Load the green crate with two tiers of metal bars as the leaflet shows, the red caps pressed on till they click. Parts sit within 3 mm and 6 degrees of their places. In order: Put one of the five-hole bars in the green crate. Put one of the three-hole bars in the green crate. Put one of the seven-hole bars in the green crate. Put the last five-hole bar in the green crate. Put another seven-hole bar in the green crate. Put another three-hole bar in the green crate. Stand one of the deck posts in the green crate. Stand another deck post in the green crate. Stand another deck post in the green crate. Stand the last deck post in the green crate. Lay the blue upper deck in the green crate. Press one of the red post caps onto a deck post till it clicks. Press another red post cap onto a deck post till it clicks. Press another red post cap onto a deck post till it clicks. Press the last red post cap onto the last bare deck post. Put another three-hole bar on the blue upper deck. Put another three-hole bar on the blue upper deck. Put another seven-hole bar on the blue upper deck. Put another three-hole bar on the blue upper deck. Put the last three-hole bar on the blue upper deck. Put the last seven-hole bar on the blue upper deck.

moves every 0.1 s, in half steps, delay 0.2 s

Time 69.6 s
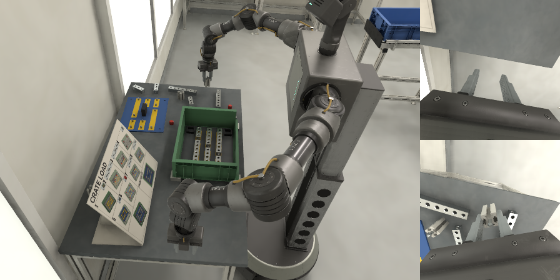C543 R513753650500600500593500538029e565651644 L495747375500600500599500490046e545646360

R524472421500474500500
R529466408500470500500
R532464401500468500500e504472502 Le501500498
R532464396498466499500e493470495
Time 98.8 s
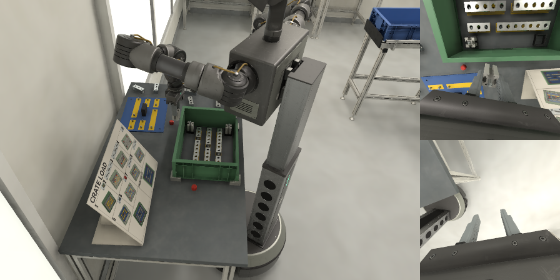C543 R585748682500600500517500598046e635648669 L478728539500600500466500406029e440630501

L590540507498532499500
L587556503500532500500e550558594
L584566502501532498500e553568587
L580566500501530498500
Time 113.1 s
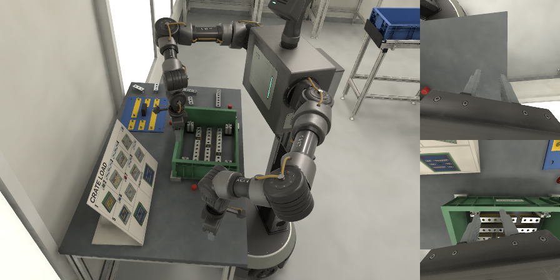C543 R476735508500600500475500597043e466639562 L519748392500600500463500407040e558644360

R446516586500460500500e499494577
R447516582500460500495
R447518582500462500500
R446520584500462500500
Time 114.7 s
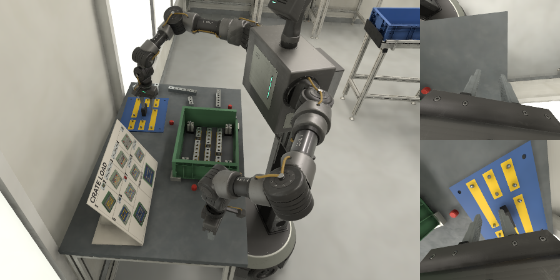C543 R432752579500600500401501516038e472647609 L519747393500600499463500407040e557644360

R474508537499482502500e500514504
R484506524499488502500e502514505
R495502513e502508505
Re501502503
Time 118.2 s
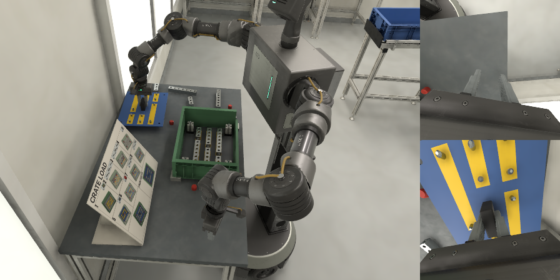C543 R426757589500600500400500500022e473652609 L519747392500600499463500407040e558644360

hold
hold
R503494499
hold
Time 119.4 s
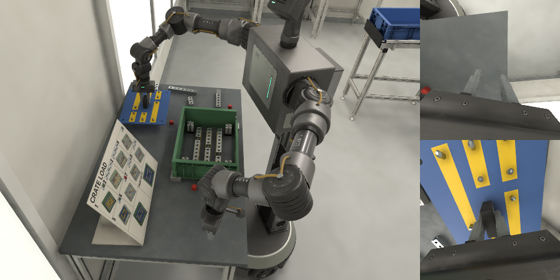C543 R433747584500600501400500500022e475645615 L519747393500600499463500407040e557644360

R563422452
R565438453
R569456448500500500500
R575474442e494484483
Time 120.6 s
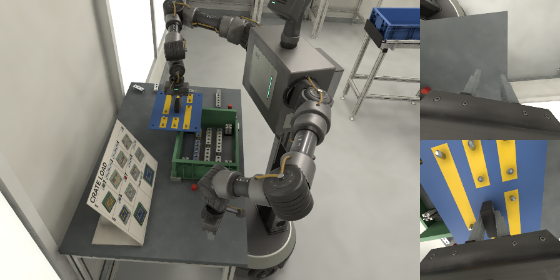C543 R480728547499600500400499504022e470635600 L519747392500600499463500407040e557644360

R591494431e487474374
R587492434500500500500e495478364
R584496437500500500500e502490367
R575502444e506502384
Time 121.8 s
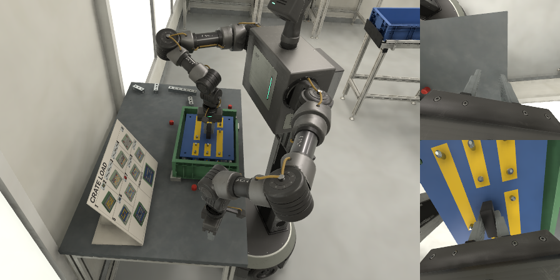C543 R515743520500600500400500505022e468648548 L519747392500600500463500407040e558644360

hold
hold
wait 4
R499496502
hold
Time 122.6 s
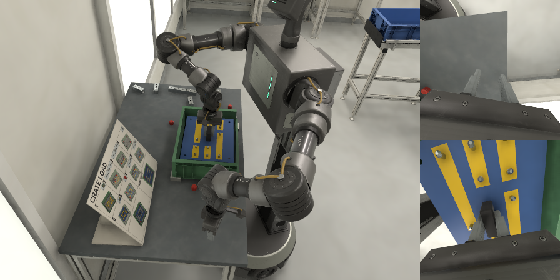C543 R515745520500600500400500506022e468650548 L519747392500600499463500407040e558644360

R500496500
hold
R502498501
R502502501498500499500
R502504501
R500506500
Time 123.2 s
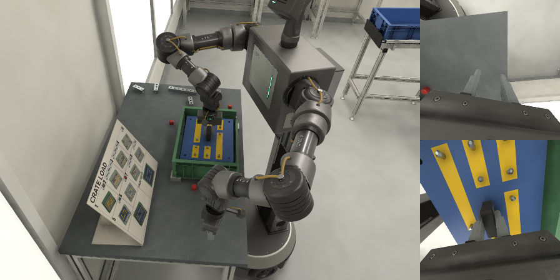C543 R515746520500600500400500506022e468651548 L519747392500600499463500407040e558644360

R500508500
R502508501
R502506501
R500506500
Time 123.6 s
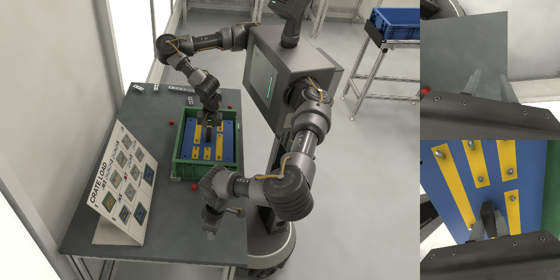C543 R515748520500600500400500506022e468653549 L519747392500600499463500407040e558644360

R500508500
R500508500
R503506499
R503502499
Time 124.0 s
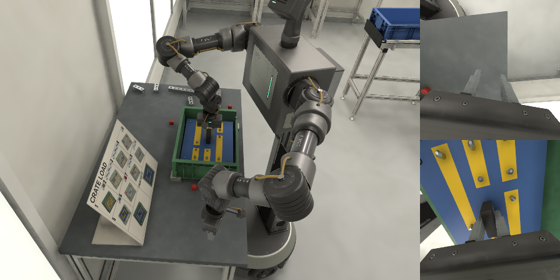C543 R515751520500600500400500506022e468656550 L519747392500600499463500407040e558644360

R503500499
hold
hold
R500496500
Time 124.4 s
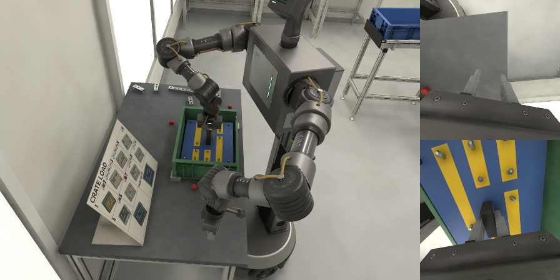C543 R515751520500600500400500506022e468656549 L519747392500600499463500407040e558644360

R500496500500500500500
hold
hold
R502496501500500500514
R502500501500500500513
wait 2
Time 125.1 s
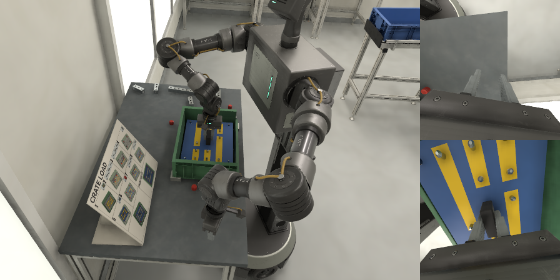C543 R515751520500600500400500506031e469656549 L519747392500600499463500407040e558644360

hold
R497494501 L498500504
R497486501 L498502510502502501500
R496468500 L494504519502506501500
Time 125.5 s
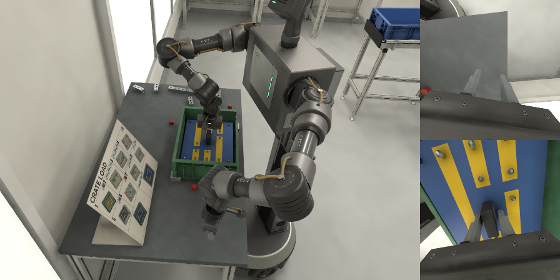C543 R515751520500600500400500506035e468656549 L519748393500600500463500407040e557644360

R494446500 L493506527501508503500
R484436502 L489508539501512503500
R475440503 L486508546502514505500
R458456509 L482510555502518505500
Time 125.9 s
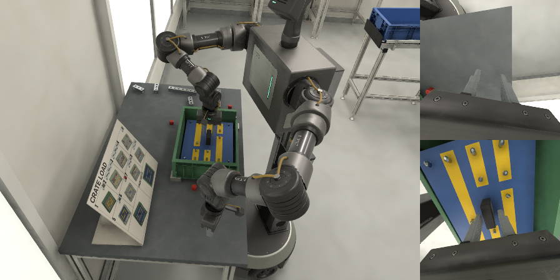C543 R513741520500600500400500506035e467646550 L518749398499600501458500409040e554646361

R439472512 L480514565502520505500
R418486521 L477516573502522505500
R402496529e492484598 L476516574505522504500e447512535
R398500545e497486602 L478516575505522504500e446514538
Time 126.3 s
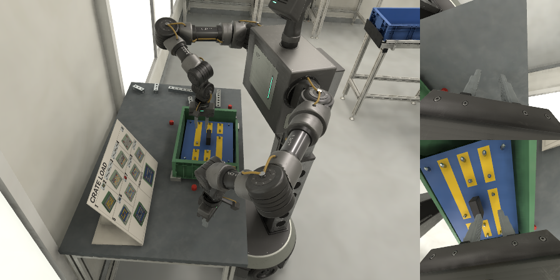C543 R501734522500600500400500506035e465639564 L514752411495600503445500416040e545649366

R399498556500500500505e503488605 L478516575504522506500
R409498569e508494607 L480516576504524506500
R422502580e514496603 L478516575504524506500
R436506584499500502500e518496598 L478516575505522504500
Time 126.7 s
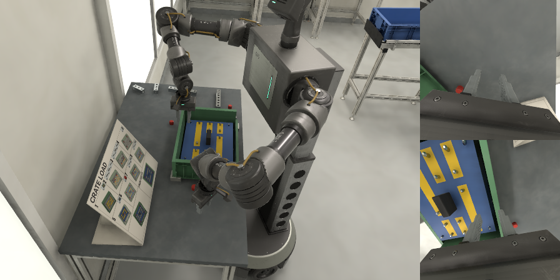C543 R480734534501600500400501506040e466637586 L509756427493600507432500427040e534653375

R448512585 L478516575505522504500
R464528578 L479516573505522504500
R473546571 L481516572507522505500
R481566563 L482514566505520504500
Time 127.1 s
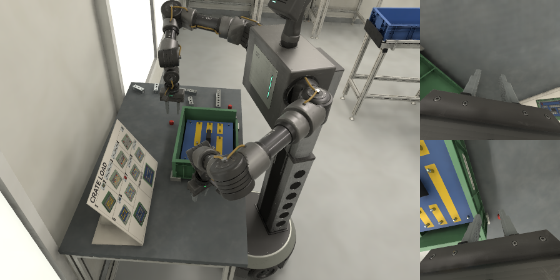C543 R469737552500600500400500506040e471638604 L504759443491599511421500439040e525658385

R487580559 L483514558506518502500
R491582553 L485510548504516502500
R494574545 L490510541504512502500
R495552533 L492506529503508503500
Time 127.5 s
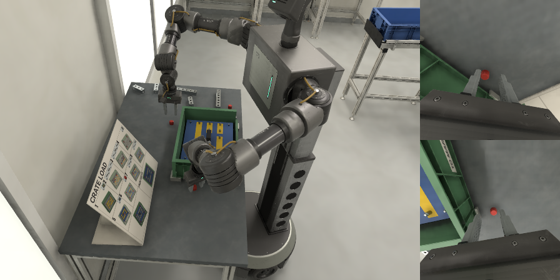C543 R466753564500600500400500506040e474648613 L501762456491598516413500450040e519662393

R498532521 L496504520502506501500
R498516510 L498502510502504501500
R501506503
hold
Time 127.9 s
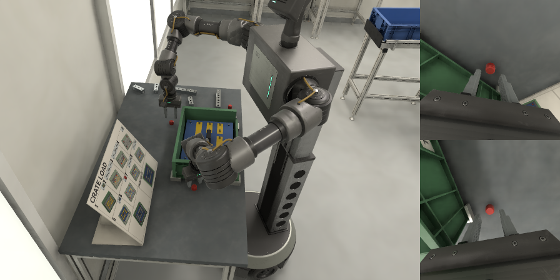C543 R465761570500600500400500506040e476654616 L500763461491598518411500455040e517663396

hold
L500500500
L500506500
L500514500
L500526500
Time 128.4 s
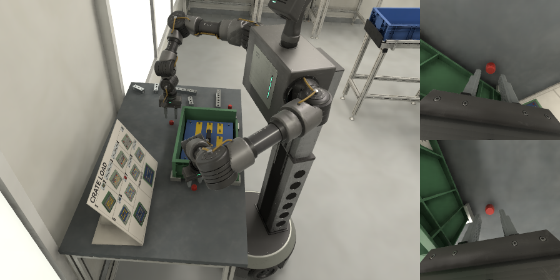C543 R465762570500600500400500506040e476654616 L500763460491598518411500455040e517664396

L503534499
L501532498
L501522498
L500510500
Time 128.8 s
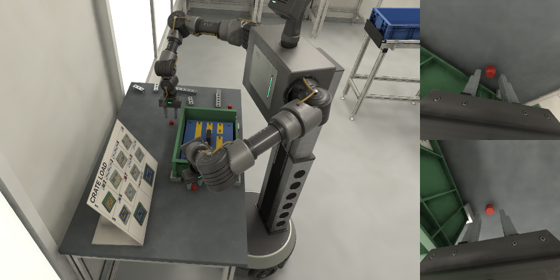C543 R465762570500600500400500506040e476654616 L500769460491598518411500455040e518668397

hold
hold
L500500500500500500460
hold
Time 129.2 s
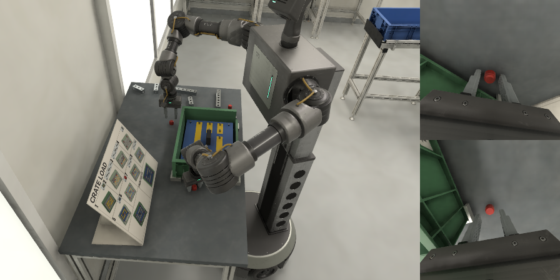C543 R465762570500600500400500506040e476654616 L500771460491598518411500455040e518669397

hold
hold
hold
hold
L502494501
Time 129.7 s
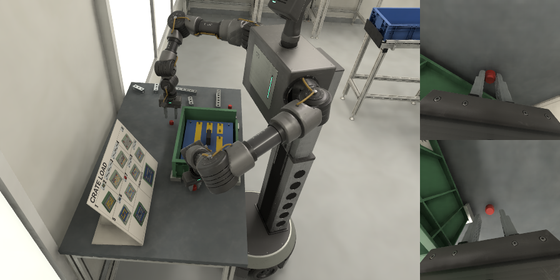C543 R465762570500600500400500506040e476654616 L500771460491598518411500455023e518669397

L500486500
L500474500e492472499
Re496494494 L500460500e492466499
L502456501
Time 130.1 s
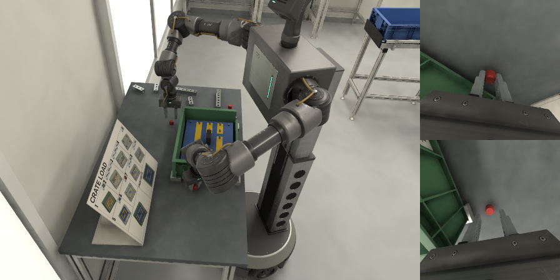C543 R465762570500600500400500506040e476654616 L500768460491598518411500455023e518667397

L500466500
L501480498
hold
L500498500
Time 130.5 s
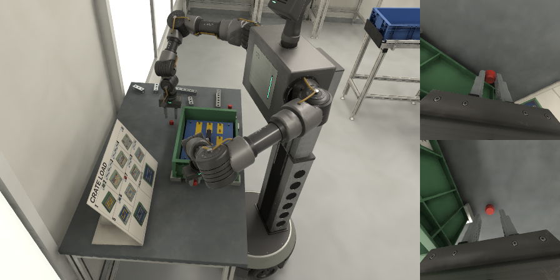C543 R465762570500600500400500506040e476653616 L500761460491598518411500455023e517662396

hold
hold
L504492502
L508482501500502500500
L517464500499506502500
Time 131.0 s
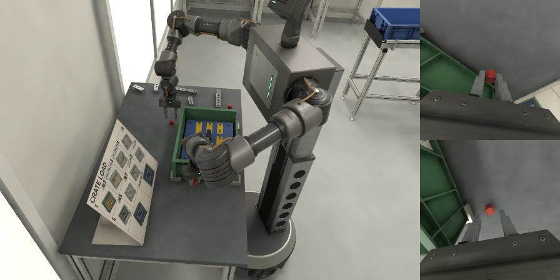C543 R465762570500600500400500506040e476653616 L500760460491598518411500455023e517661395

L525448502500508500500
L533430505498510499500
L538418507498512499500
L546420510500514500500
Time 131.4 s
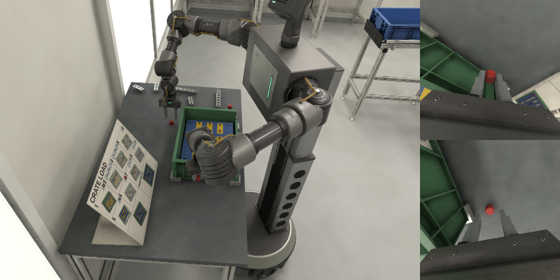C543 R465762570500600500400500506040e476653616 L505750461492598518409500460023e517654394

L549432513501514498500e493442506
L554450520499518497500e488452519
L562468528499522497500e481472531
L572484545501526498500e467494554
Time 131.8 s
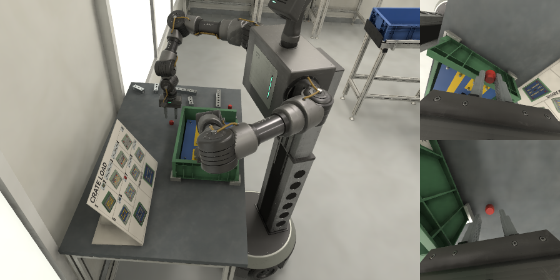C543 R465762570500600500400500506040e476653616 L515735464494598519405499470023e515642395

L575494559500530500500e455506579
L568504567500532500500e451516594
L555516566501528498500e457524595
L539530559501520498500
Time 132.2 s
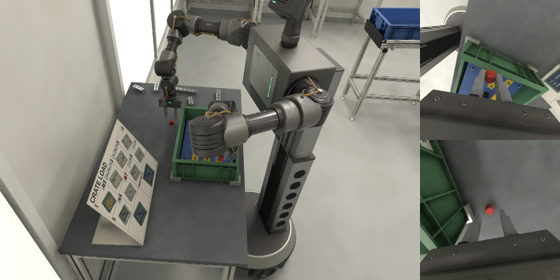C543 R465762570500600500400500506040e476653616 L530734475498598519400500491023e507642410

L528544548500516500500
L518552535500512500500
L512556522500508500500
L507544514502504501500
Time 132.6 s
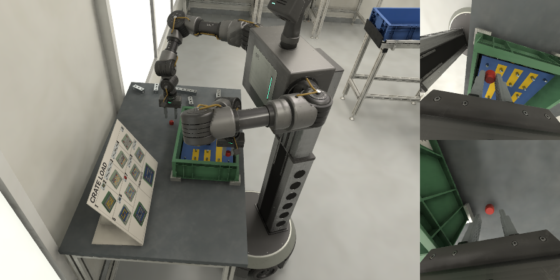C543 R465762570500600500400500506040e476653616 L537742485501598519400500503023e503652425

L503528508
L501512503
hold
hold
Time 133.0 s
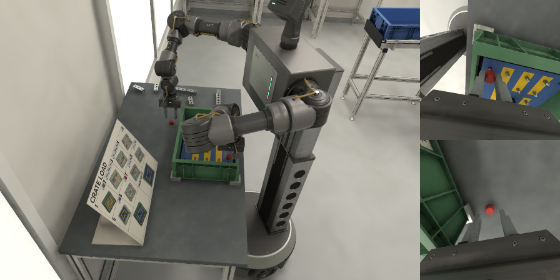C543 R465762570500600500400500506040e476653616 L538749487501598520400500505023e503660426

L502504501500502500500
L503508499
L503514499
L501518498
L500520500
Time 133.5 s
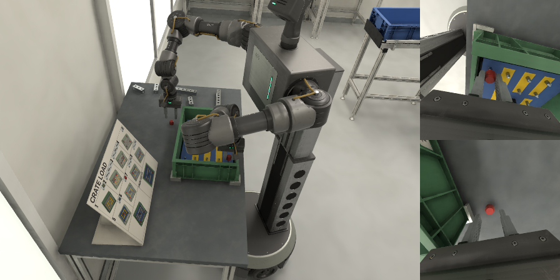C543 R465762570500600500400500506040e476653616 L538750487501598520400500506023e504662426

L500520500
L500516500
L500512500
hold
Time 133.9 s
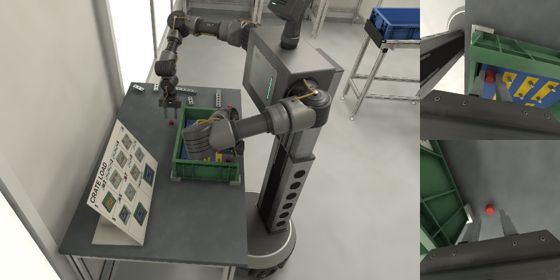C543 R465762570500600500400500506040e476653616 L538754487501598520400500506023e505666425

hold
hold
R498508499 L500504500
R498518499 L500502500498500499515
